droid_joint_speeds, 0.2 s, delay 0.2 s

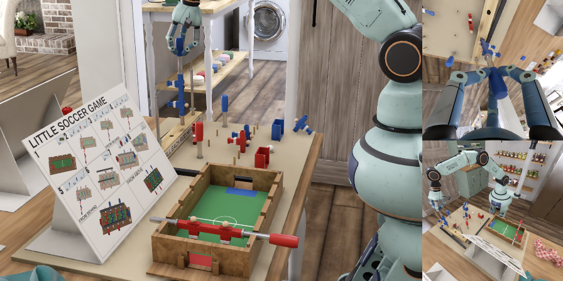R joints 23 42 61 6 58 -14, 639 -260 303, 24 -5 -97, 95 -19 25, 15, tips 0 -13 145, 16 10 145, -13 9 146. Torso joints 315. Base. Camera 125 1243 661, 25 -89 -39, -96 -26 -2

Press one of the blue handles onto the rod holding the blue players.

[0.00, 0.02, 0.05, 0.00, -0.07, -0.01, 0.85, 0.000, -0.012, 0.009, 0.017, 0.013, 0.020, -0.018, 0.011, 0.022, 0.000, 0.000, 0.000, 0.00]
